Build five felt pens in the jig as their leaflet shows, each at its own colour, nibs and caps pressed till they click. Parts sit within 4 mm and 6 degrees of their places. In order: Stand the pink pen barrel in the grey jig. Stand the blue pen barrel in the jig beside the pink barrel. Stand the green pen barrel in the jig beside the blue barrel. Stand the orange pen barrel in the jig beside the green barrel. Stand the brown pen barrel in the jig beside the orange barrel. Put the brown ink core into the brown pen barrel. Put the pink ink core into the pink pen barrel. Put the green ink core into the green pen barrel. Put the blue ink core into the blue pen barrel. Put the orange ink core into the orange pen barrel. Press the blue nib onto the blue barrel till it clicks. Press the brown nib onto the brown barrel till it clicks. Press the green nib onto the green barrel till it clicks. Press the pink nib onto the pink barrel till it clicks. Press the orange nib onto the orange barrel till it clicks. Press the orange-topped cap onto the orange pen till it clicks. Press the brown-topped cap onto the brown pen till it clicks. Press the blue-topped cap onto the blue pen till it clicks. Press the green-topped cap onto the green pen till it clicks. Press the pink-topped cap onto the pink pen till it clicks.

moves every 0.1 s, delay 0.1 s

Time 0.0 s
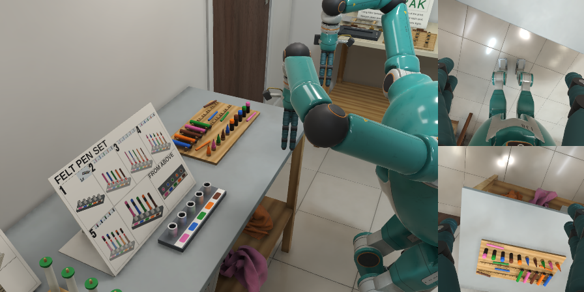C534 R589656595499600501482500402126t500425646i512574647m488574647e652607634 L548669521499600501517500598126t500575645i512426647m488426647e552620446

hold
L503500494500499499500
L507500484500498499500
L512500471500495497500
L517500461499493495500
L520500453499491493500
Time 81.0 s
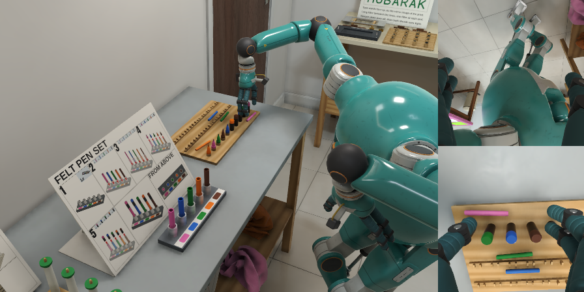C534 R529701618505600495455498411083t500450646i512550646m488550647e593636644 L571669424531591527433500574126t500575645i512426647m488426647e616631372

R508511519503496505500
R504507509
hold
R500501500
hold
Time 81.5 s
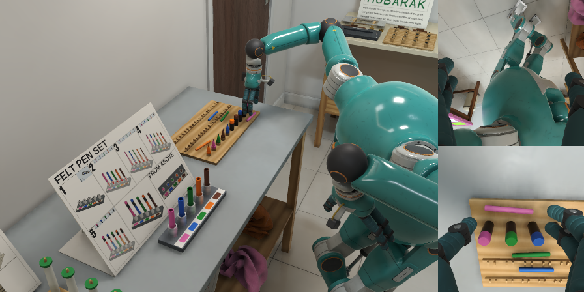C534 R532705626499600499459499409083t500450646i512550646m488550647e603638645 L571669424530591527433500574126t500575645i512426647m488426647e616631372

hold
hold
R501506500
R503513500499501500500
R503517500
R502518500500501500500e500503501
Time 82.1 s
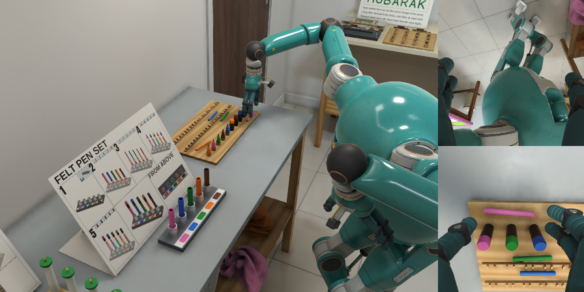C534 R532708626500600499459499409083t500450646i512550646m488550647e604638645 L571669424531591527433500574126t500575645i512426647m488426647e616631372

R501516500
R500512500
R501507500
hold
hold
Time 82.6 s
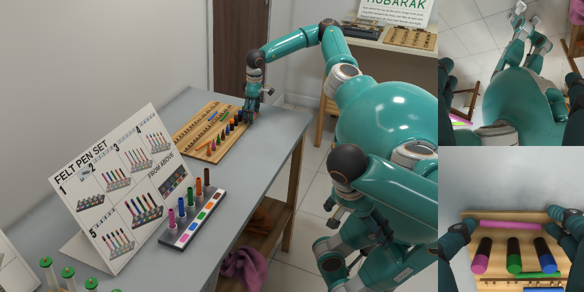C534 R533715626500600499458499409083t500450646i512550646m488549647e603638645 L571669424531591527433500574126t500575645i512426647m488426647e616631372

Rt500506499i500495500m500497499
R500501500m500496499
Rt500506500i500494500m500496500
Ri500495500m500495500
Rm500495500
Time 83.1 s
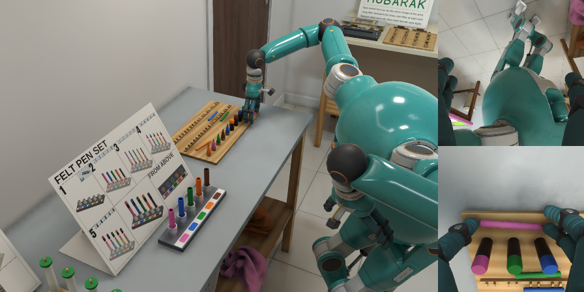C534 R533715626500600499458499409076t500452645i512545646m488547646e603638645 L571669424531591527433500574126t500575645i512426647m488426647e616631372

hold
Rt500504500
Rt500503500i500498500
Rt500506500i500495500m500495500
hold
Rt500507500i500496500
Rt500507500i500497500m500494500
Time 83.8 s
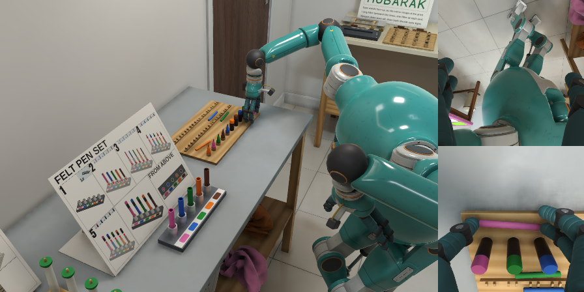C534 R533715626500600499458499409071t500453645i512539646m488543646e602638645 L571669424531591527433500574126t500575645i512426647m488426647e616631372

hold
Rt500507500i500498500
hold
Rt500505500m500495500
Ri500501500m500496500
Rt500504500i500502500
Rt500503500m500497500
Ri500502500
R500498500i500501500
R500492500t500504500i500499500m500496500
R499482500t500506500m500494500
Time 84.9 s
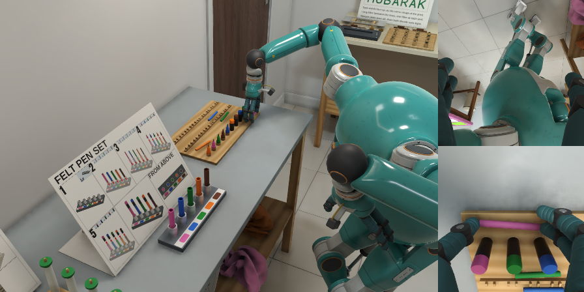C534 R533715626500600499458499409069t500454645i512538646m488543646e603638645 L571669424531591527433500574126t500575645i512426647m488426647e616631372

R498474499500498500500
R490469495500492500500t500505500m500495500
R480468491500484500500t500503500
R471477487500478500500t500502500i500501500m500496500
R467488485500474500500
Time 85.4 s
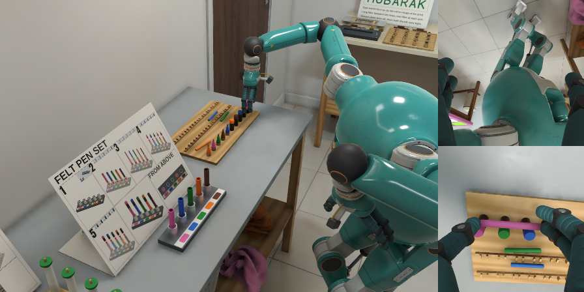C534 R528701624500600499470499405068t500455646i512537646m488543647e600637645 L571669424531591527433500574126t500575645i512426647m488426647e616631372

R468497485500472500500t500501500
R470501485500472500500t500502500
R472504486501472500500t500503500m500495500
R473505487500472501500t500504500i500499500m500494500
R473505488500472501500
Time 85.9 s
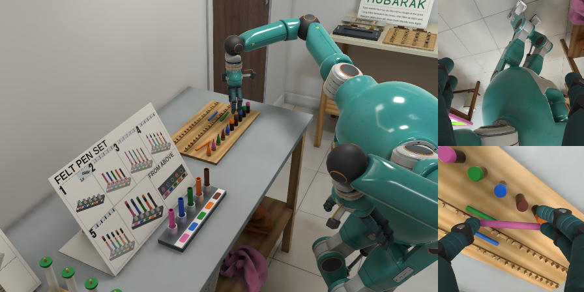C534 R511698616501600499521499402069t500454646i512537646m488543647e580633642 L571669424531591527433500574126t500575645i512426647m488426647e616631372

R474504488500472501500
R473505487500472501500m500495500
R472505486500473501500e472495486
R471506486500473500500t500503500m500496500
R469506486500472501500i500501500
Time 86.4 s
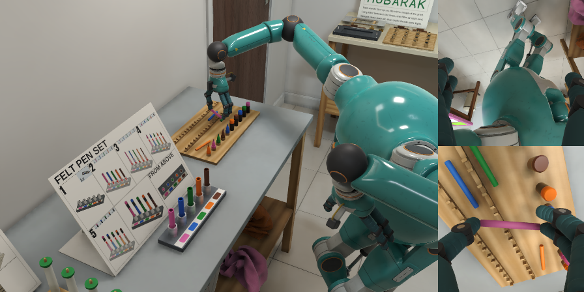C534 R496701609501600499568499426068t500454646i512537646m488543647e564632636 L571669424531591527433500574126t500575645i512426647m488426647e616631372

R468511485500473501500
R468514484500476501500
R477518488500483501500m500495500
R488519494500491501500
R495515498500496501500t500504500i500499500m500494500
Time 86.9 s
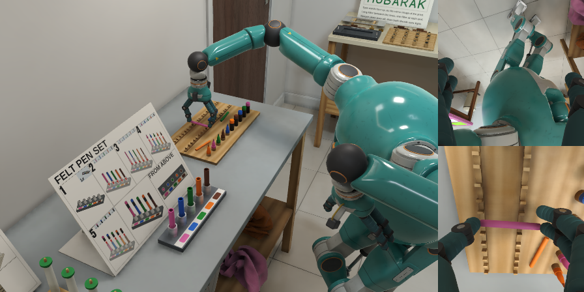C534 R480708602501600499593499464069t500454646i512537646m488543647e548634626 L570669424531591527433500574126t500575645i512426647m488426647e616631372

R499510500
R500506500
R500504500m500495500
R500503500
Rt500503500i500501500
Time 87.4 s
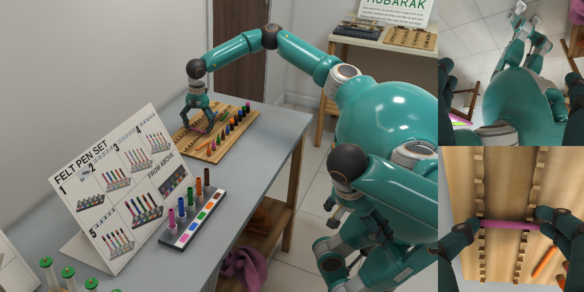C534 R478713601500600500594500467068t500455646i512537646m488543647e546636625 L571669424531591527433500574126t500575645i512426647m488426647e616631372

Rm500496500
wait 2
Rt500501500m500498500
Rt500501500m500499500
Rt500499500i500501500m500502500
Rt500497500i500503500m500503500
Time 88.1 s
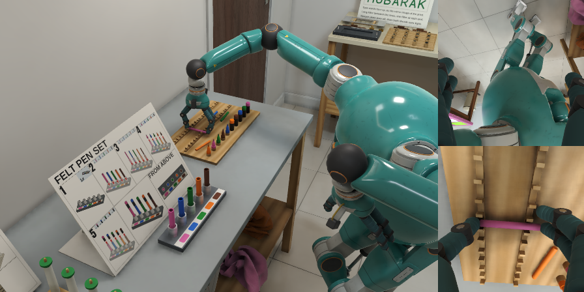C534 R478713601500600499594500467069t500454646i512537646m488544647e546636626 L571669424531591527433500574126t500575645i512426647m488426647e616631372

Rt500496500i500505500m500504500
Rt500493500i500511500m500506500
Ri500510500m500504500
Rt500499500i500508500
hold
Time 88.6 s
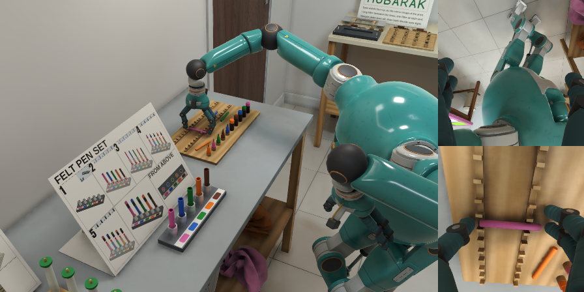C534 R478713601500600500594500467084t500447646i512547647m488549647e546636626 L571669424531591527433500574126t500575645i512426647m488426647e616631372

hold
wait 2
R500498500500494500500t500511500i500491500m500492500
R499496500500483500500t500514500i500488500m500489500
R499494500500476500500t500508500i500488500m500489500
R500495498500473499500t500497500i500488500m500488500e499497498
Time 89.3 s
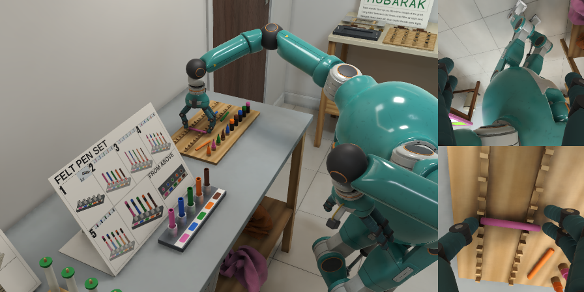C534 R478712602499600500598500478073t500453646i512544647m488544647e547636626 L570669424531591527433500574126t500575645i512426647m488426647e616631372

R500496499500473499500i500488500m500488500e498496497
R498496499500473500500i500488500m500488500
R499496500500473500500i500502500m500487500
R499496500500473500500i500505500m500487500
R499496500500473500500t500503500i500498500m500499500
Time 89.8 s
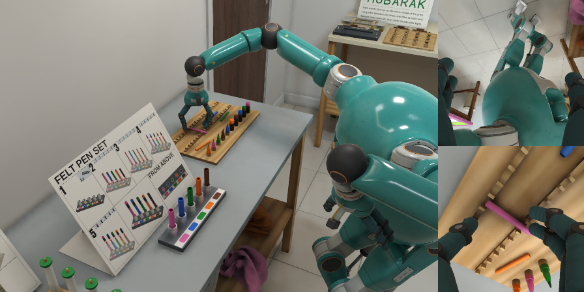C534 R478710601500600500596500528060t500451646i512529647m488527647e546635625 L571669424531591527433500574126t500575645i512426647m488426647e616631372

R499496500500474500500t500507500i500492499m500500499
R499495500500474500500t500508500i500492500m500496500
R499495500500473500500t500511500i500488500m500494500
R499495500499473500500t500512500m500495500
R498494499499473500500t500512500i500495500m500497500
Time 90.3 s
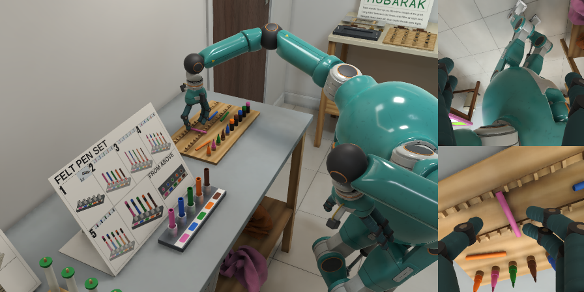C534 R477707601501600500570499572046t500459646i512524647m488520647e546635625 L571669424531591527433500574126t500575645i512426647m488426647e616631372

R499495500500480500500t500513500i500496500
R500498500500490500500t500513500i500498500
R500500500t500507500i500499500
Rt500503499i500496499m500497499
Rt500504500i500499500m500500499
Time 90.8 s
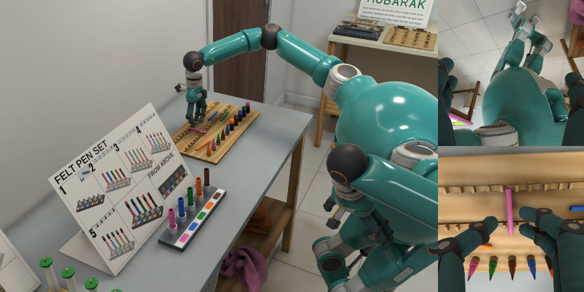C534 R477705601501600500546500589023t500477646i512517647m488517647e546636625 L571669424531591527433500574126t500575645i512426647m488426647e616631372

R499505499t500504499i500498499m500498499
R498514499500500501500t500508498i500496499m500496499e498500498
R498520500t500502500i500501501m500501501
R498519499i500502501
R500515500t500503501i500497501m500497501
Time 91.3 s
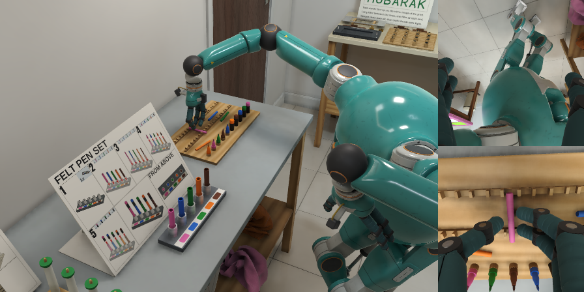C534 R476710601500600500546500589014t500483644i512514646m488514646e545636624 L571669424531591527433500574126t500575645i512426647m488426647e616631372

R500507500i500495500
R500503500t500505500m500494500
R500502500t500505500i500494500m500494500
Rt500505500i500494500m500494500
R500502499500500500500t500501500m500494500
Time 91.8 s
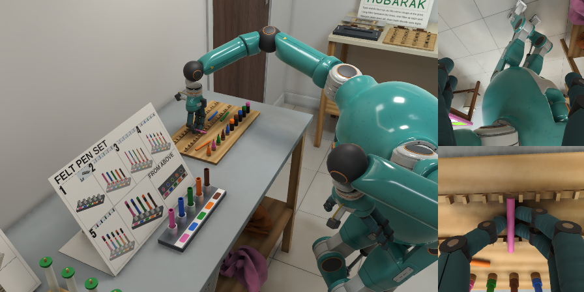C534 R476714601500600500546500589008t500487646i512512647m488511647e544638624 L571669424530591527433500574126t500575645i512426647m488426647e616631372

R500503499t500503498i500496498m500497498
Rt500508496i500493496m500493496
Rt500513494i500490495m500490495
Rt500513494
Rm500490496
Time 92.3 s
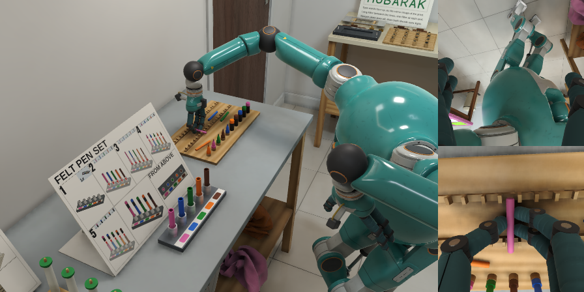C534 R476714601500600500546500589004t500488645i512510646m488509647e544638624 L571669424531591527433500574126t500575645i512426647m488426647e616631372

R499500499
R500496499
R500488499
R500477500
R500467498501500501500
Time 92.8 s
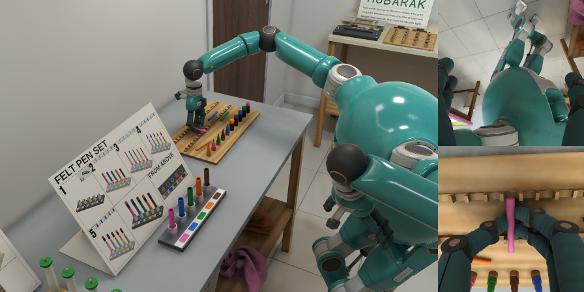C534 R476712601500600500546500589004t500489645i512510646m488509647e545637624 L570669424531591527433500574126t500575645i512426647m488426647e616631372

R499457495501500503500
R499452486503499505500
R499451473505498509500
R498461457507498512500e498481490
R498475446508497515500
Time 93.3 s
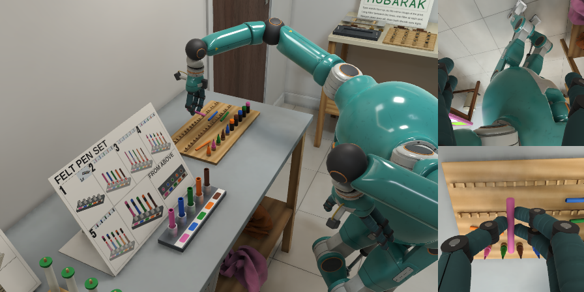C534 R475689594491599504545500589004t500489645i512510646m488509647e547630624 L571669424531591527433500574126t500575645i512426647m488426647e616631372

R498487439508497517500
R497495437508496518500
R497498437508496519500e477490467
R498499437508496521500e476490461
R498498437508496522500e475492454
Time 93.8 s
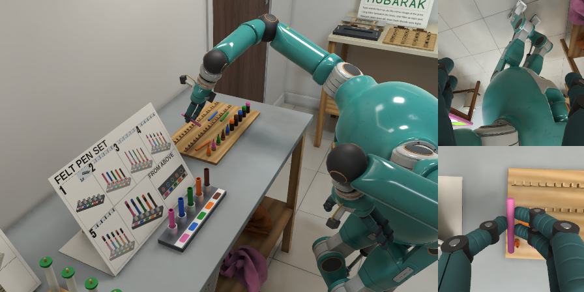C534 R472681562459589519540498592004t500489645i512510646m488509647e539623612 L570669424531591527433500574126t500575645i512426647m488426647e616631372

R498500437509495522500e474496446
R497499437509495522500e476498439
R497500438508496522500e480501435
R497499438507496523500
R496499438507495523500
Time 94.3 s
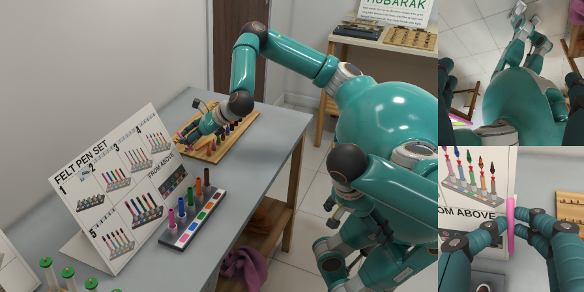C534 R469680528426561527533497594004t500489645i512510646m488509647e525621581 L570669424531591527433500574126t500575645i512426647m488426647e616631372

R496500438507495521500
R496500438506495520500
R496500438505496519500e510516432
R496500438504496518500e519514429
R496500441504496516500e522518437
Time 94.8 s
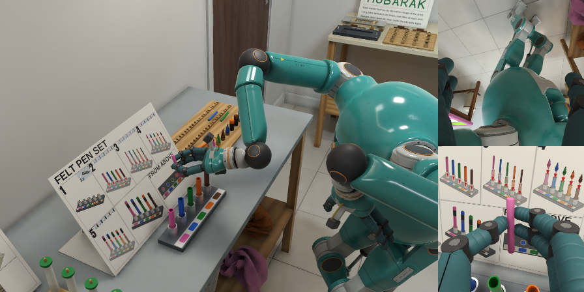C534 R466678493407524526526497596004t500489645i512510646m488509647e524629543 L570669424531591527433501574126t500575645i512426647m488426647e616631372

R496501448503496513500
R497504459502497508500
R497507472501498505500
R498507484501499503500
R499503493
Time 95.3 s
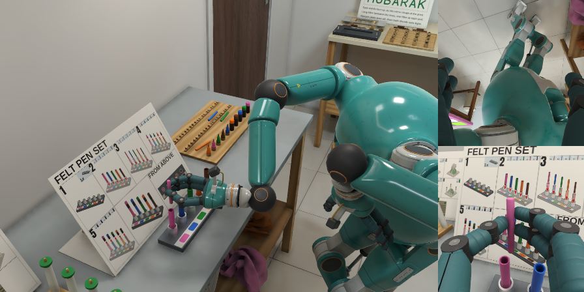C534 R464679468403502523522497597004t500489645i512510646m488509647e533641518 L571669424531591527433500574126t500575645i512426647m488426647e616631372

hold
hold
hold
hold
R499503501500500499500
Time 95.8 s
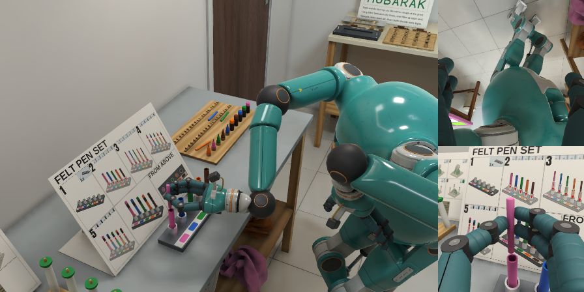C534 R464680466402501522522496597004t500489645i512510646m488509647e534643516 L571669424531591527433500574126t500575645i512426647m488426647e616631372

R499506502500500498500
R499507502500500498500
R500507501
R500507500
R500507500
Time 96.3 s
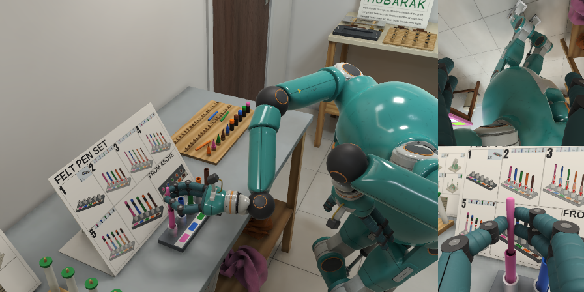C534 R463683467403503522522496597004t500489645i512510646m488509647e534644517 L571669424531591527433500574126t500575645i512426647m488426647e616631372

R500509500
R500511500
R500512500
R500511500
R500507500
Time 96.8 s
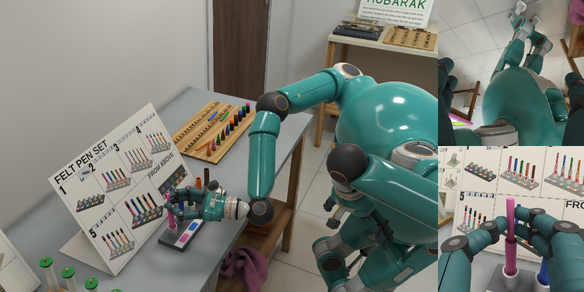C534 R463689467403503522522496597004t500489645i512510646m488509647e534648516 L571669424531591527433500574126t500575645i512426647m488426647e616631372

hold
hold
Rt500509497i500493498m500492497
Rt500503499i500498499m500497499
Rt500499500i500501500m500501500
Rt500498500i500502500m500502500
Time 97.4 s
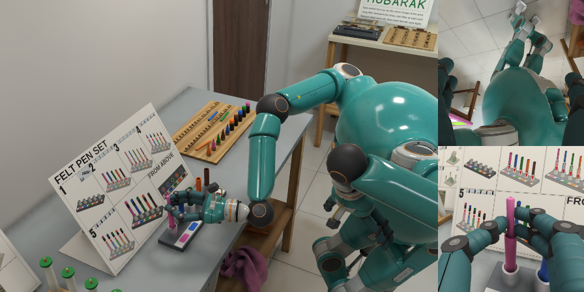C534 R463690467403503522522496597004t500488645i512511647m488509647e534649516 L571669424531591527433500574126t500575645i512426647m488426647e616631372

Rt500497500i500503500m500504500
Rt500496500i500504500m500504500
Rt500495500i500505500m500506500
Rt500497500
Rt500498500
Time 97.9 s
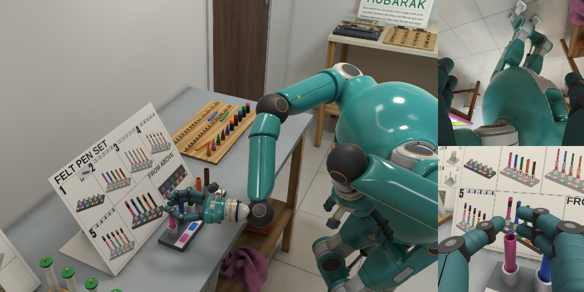C534 R463690467403503522522496597014t500483645i512515647m488514647e534649516 L571669424531591527433500574126t500575645i512426647m488426647e616631372

hold
hold
hold
R501499500
R506491501
R511483504499500499500t500496500i500504500m500504500
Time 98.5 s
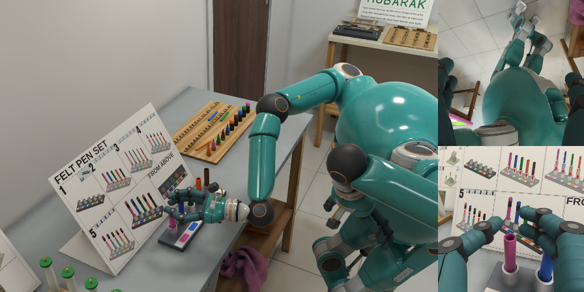C534 R464689467403503522522496597019t500482645i512517647m488517647e534649516 L570669424531591527433500574126t500575645i512426647m488426647e616631372

R514484517499501497500t500488500i500512500m500512500e495470512
R516489533499502494500t500480500i500520500m500520500e492461521
R515495547498503491500t500475500i500526500m500526500e487463533 Le500498501
R514500555497504489500t500478500i500523500m500523500
R513505558497504487500
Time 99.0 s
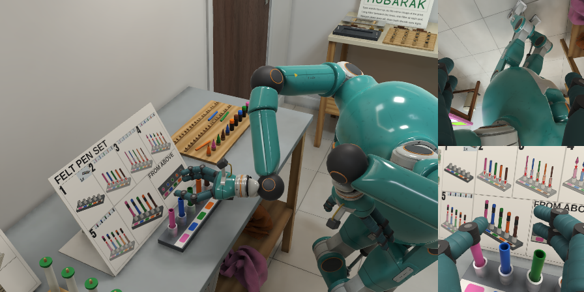C534 R472683482404514524524497597062t500460646i512539647m488539647e530632525 L571670424531591527433500574126t500575645i512426647m488426647e616631372

R512505558496504486500
R512507558496505484500
R512506559496505483500
R512506559495505483500e498484561
R512507558494505482500e503487564
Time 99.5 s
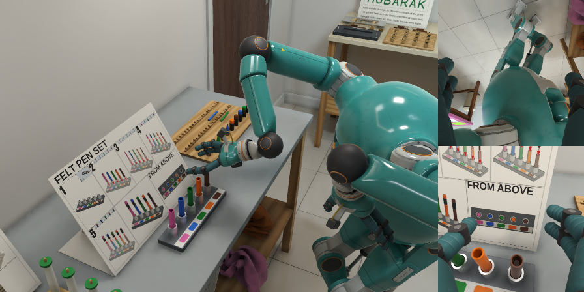C534 R479687514413542528529497596082t500450646i512549647m488549647e524621555 L571669424531591527433500574126t500575645i512426647m488426647e616631372

R512506557494506481500
R511506557494506481500
R511506558493505482500
R511506558493505482500
R511506557493505481500
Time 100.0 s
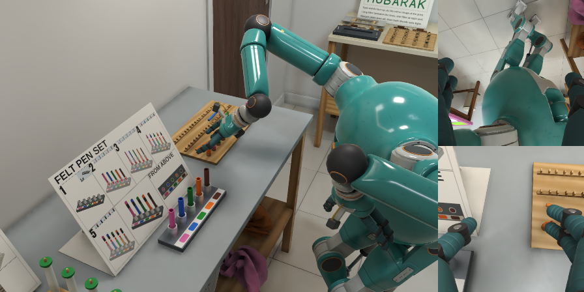C534 R487691546435571527537498593083t500450646i512549647m488549647e530617593 L570669424531591527433500574126t500575645i512426647m488426647e616631372

R510506557493505482500
R510506558492505483500
R510506558492505483500
R510506557492504483500
R510507557493504484500
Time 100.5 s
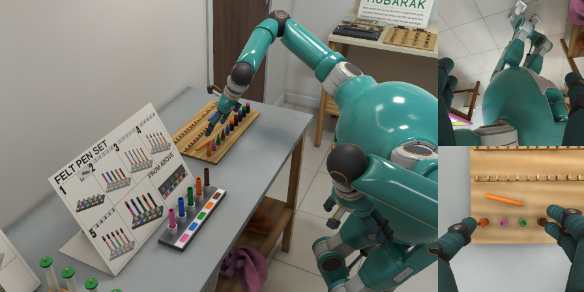C534 R494695577465592519545499590083t500450646i512549647m488549647e552624625 L571669424530591527433500574126t500575645i512426647m488426647e616631372

R510507558493504486500
R510507558493503487500
R510507558494503488500
R510507556495503489500
R509508550495502491500
